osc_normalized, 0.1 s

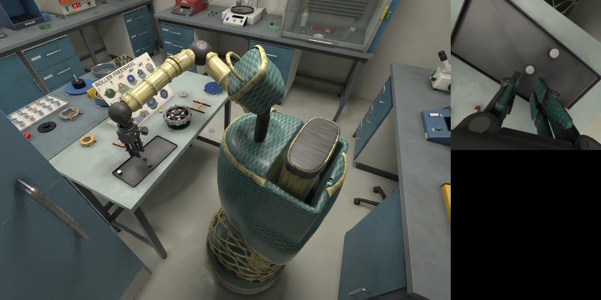R 578 206 64, 1 0 -100, -38 92 0, 28. Base. Camera -162 536 837, 38 -56 -74, -82 -57 2

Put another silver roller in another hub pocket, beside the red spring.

[-0.015, -0.006, -0.038, 0.000, 0.000, 0.000, 0.50, 0.000, 0.000, 0.000]
